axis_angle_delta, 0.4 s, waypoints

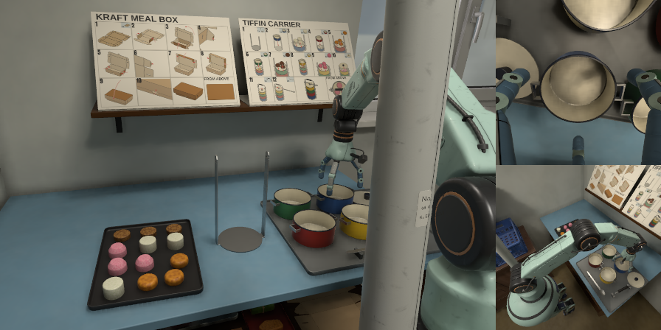R 583 -182 90, -1 0 -100, 33 94 0, 135, tips 0 -76 147, 65 38 146, -65 37 146. Base. Camera -277 431 545, 88 -31 -37, -32 -95 3

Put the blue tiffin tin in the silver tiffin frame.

position: 0.1 0.0 -4.1; rotation: 0.02 -0.01 -1.00 0.5; gripper: 13.4; thumb: 0.0 0.0 0.0; index: 0.0 0.0 0.0; middle: 0.0 0.0 0.0
